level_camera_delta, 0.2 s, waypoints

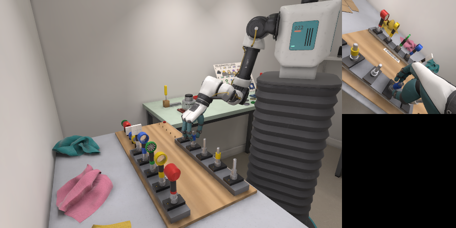R 81 367 744, 0 100 0, -85 0 -53, 23, tips 14 26 125, 24 63 126, 6 65 126, -10 42 56, -22 41 51. Base. Camera 459, -1 34 94, 100 4 0

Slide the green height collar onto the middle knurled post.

R500499499500500500519t501493500i499512500m500511500r500498507l501498506 B500500500
